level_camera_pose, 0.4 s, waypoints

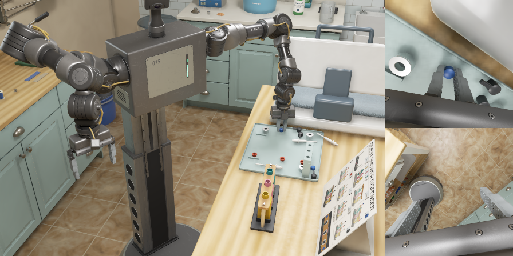R -314 823 1102, 0 100 0, -80 0 -60, 110. L 404 1211 1899, 0 100 0, 100 0 4, 19. Base. Camera 1230, -1 53 85, 100 3 0
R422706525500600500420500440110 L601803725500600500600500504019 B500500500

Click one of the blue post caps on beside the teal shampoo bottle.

L594787690500600499600500504009
